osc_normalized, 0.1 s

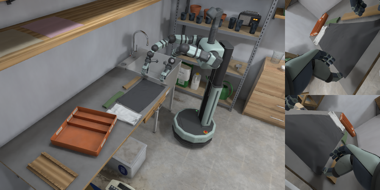R 645 -40 935, 0 1 -100, 60 80 0, 40, tips 12 13 104, 18 65 105, 3 66 106, -11 66 102. L 482 73 934, -2 0 -100, -73 -68 1, 40, tips 12 -13 104, 17 -65 105, 3 -66 106, -10 -66 102. Base. Camera 845 1694 2039, -8 -78 -62, -100 8 3

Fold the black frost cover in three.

[0.000, -0.004, -0.015, 0.000, 0.000, 0.000, 0.01, 0.000, 0.000, 0.000, 0.000, 0.000, 0.000, 0.000, 0.000, 0.000, 0.000, 0.000, 0.000, 0.000, 0.005, -0.014, 0.004, -0.004, 0.007, 0.00, 0.000, 0.000, 0.000, 0.000, 0.000, 0.000, 0.000, 0.000, 0.000, 0.000, 0.000, 0.000, 0.000, 0.000, 0.000]
